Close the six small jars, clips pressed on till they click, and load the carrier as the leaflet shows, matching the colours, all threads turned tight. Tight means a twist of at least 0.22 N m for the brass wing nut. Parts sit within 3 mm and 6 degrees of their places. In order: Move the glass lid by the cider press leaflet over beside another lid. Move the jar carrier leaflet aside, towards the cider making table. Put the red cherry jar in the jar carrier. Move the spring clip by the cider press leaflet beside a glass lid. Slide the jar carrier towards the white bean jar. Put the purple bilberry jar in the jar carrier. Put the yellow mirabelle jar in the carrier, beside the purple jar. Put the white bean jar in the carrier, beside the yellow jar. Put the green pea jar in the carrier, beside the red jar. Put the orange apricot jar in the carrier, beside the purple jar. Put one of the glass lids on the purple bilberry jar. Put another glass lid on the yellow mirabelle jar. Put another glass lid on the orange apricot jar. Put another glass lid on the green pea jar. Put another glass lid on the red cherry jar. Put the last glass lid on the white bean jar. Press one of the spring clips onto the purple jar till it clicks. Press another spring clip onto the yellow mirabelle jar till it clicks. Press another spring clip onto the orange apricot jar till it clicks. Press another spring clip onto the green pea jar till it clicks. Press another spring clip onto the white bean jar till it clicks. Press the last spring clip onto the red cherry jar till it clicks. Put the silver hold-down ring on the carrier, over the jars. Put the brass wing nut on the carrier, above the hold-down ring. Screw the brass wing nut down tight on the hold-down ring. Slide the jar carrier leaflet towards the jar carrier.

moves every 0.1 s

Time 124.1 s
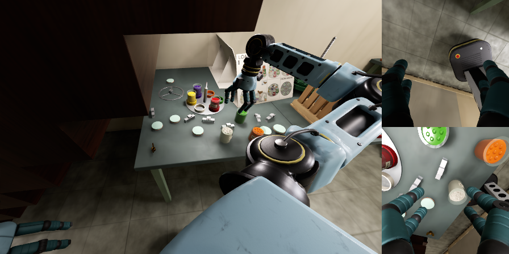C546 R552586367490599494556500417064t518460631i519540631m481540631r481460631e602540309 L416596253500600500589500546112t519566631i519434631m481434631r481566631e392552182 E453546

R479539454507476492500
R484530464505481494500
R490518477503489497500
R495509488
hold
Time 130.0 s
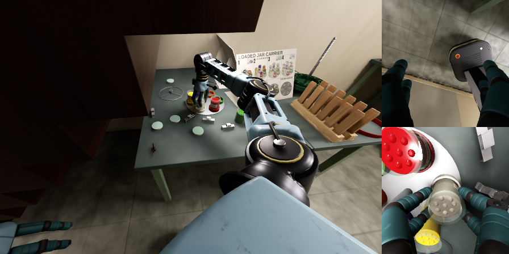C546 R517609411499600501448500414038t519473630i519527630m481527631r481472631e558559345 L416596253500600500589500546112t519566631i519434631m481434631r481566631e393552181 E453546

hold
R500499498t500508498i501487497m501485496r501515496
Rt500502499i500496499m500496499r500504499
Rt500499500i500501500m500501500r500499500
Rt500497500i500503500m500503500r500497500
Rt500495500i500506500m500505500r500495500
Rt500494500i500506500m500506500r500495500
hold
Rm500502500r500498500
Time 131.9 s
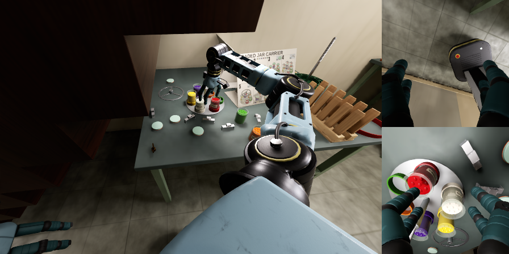C546 R531597404495599516426507434078t518453631i519547631m481547631r481454631e577553337 L416596253500600500589500546112t519566631i519434631m481434631r481566631e393552181 E453546

R568504454516539510500e575453427
R569503454515538510500e560456422
R569502456513537510500e546464422
R568502459512535510500e535471423
R564501462512532509500e525478427
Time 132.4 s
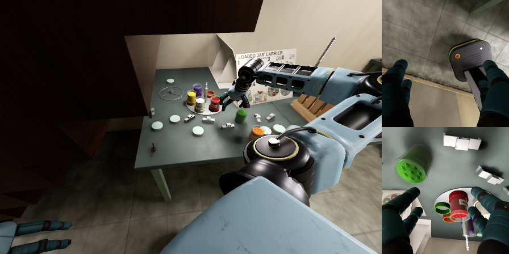C546 R558599388497592539402505480078t518453631i519547631m481547631r481453631e601536308 L416596253500600500589500546112t519566631i519434631m481434631r481566631e393552182 E453546

R555500467510526507500e516484438
R543499474508520505500e510491451
R527499484504512503500
hold
hold
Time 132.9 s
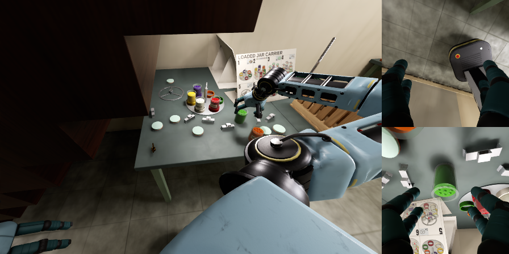C546 R571598381501588547400500502078t518453631i519547631m481547631r481453631e606532290 L416596254500600500589500546112t519566631i519434631m481434631r481566631e392552182 E453546

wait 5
R501500499
hold
hold
hold
R500503507
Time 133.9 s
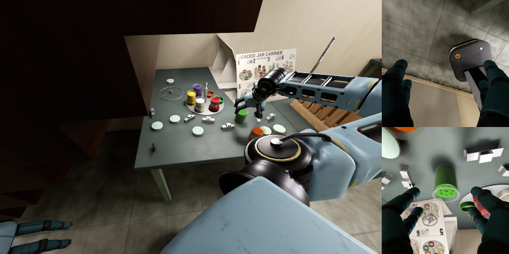C546 R572599381501589547400500502078t518453631i519547631m481547631r481453631e606532289 L416596254500600500589500546112t519566631i519434631m481434631r481566631e392552182 E453546

R499508515501500500500
R499512520
R500514521t500505500i500494500m500494500r500505500
R500513519
R501512517t500510500i500489500m500489500r500511500
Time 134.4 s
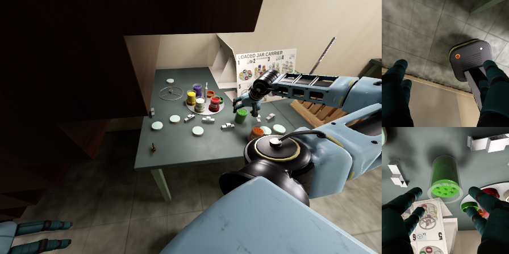C546 R571604389501588547400500502069t518458631i519542631m481542631r481457631e605534297 L416596254500600500589500546112t519566631i519434631m481434631r481566631e392552182 E453546

R501508511t500512500i500487500m500488500r500512500
Rt500512500i500488500m500488500r500512500
R500501501t500512500i500488500m500488500r500512500
Rt500501500i500498500m500499500r500501500
Rt500506499i500489499m500493499r500507499
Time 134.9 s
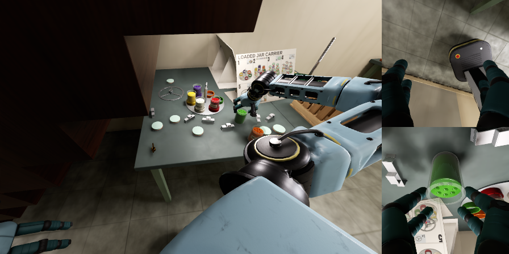C546 R572605391501588547400500502054t518466632i519535631m481529631r481470631e604535300 L416596254500600500589500546112t519566631i519434631m481434631r481566631e392552182 E453546

Rt500512497i500479496m500486496r500514496
Rt500517496i500474494m500480494r500520494
R500497499m500485495r500515495
R500485499t500519496i500472493m500490497r500511497
R499470501r500505499
